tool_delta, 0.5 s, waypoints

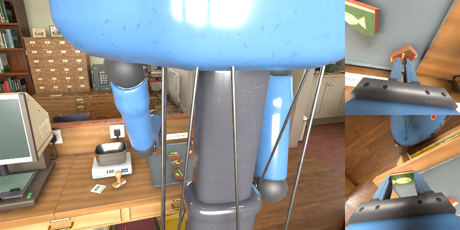R 310 546 831, 0 100 0, -100 0 6, 57. L -101 601 1113, -6 97 25, -97 0 -23, 13. Base. Camera 642, 0 34 94, 100 0 0

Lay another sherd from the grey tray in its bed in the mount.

R500500500500500500490 L494499482501501502540 B500500500
